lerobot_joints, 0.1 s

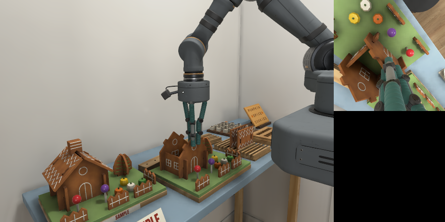R joints 61 -89 34 110 -11 42 107, 454 30 137, 1 0 -100, -100 0 -1, 13. Torso joints 855. Base. Camera -9 572 381, 72 -66 -19, -68 -73 -4
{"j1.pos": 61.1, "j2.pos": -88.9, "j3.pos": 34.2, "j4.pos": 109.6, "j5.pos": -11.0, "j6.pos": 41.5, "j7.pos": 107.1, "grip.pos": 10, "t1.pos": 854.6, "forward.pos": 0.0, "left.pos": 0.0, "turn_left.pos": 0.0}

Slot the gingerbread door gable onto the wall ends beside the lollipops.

{"j1.pos": 61.0, "j2.pos": -88.9, "j3.pos": 35.5, "j4.pos": 109.5, "j5.pos": -10.7, "j6.pos": 40.3, "j7.pos": 107.5, "grip.pos": 6, "t1.pos": 854.4, "forward.pos": 0.0, "left.pos": 0.0, "turn_left.pos": 0.0}
